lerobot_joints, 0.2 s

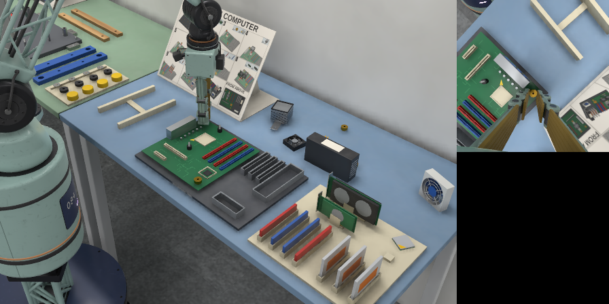R joints -28 28 133 0 19 35, 510 252 832, 0 0 -100, 13 99 0, 21. Torso joints 20. Base. Camera 595 -1118 1744, -1 79 -61, 100 1 1
{"j1.pos": -27.7, "j2.pos": 28.2, "j3.pos": 132.7, "j4.pos": -0.1, "j5.pos": 19.3, "j6.pos": 35.1, "grip.pos": 12, "t1.pos": 20.2, "forward.pos": 0.0, "left.pos": 0.0, "turn_left.pos": 0.0}

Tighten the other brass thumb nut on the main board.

{"j1.pos": -27.6, "j2.pos": 28.1, "j3.pos": 132.7, "j4.pos": 0.0, "j5.pos": 19.4, "j6.pos": 39.4, "grip.pos": 0, "t1.pos": 20.2, "forward.pos": 0.1, "left.pos": 0.0, "turn_left.pos": 0.0}
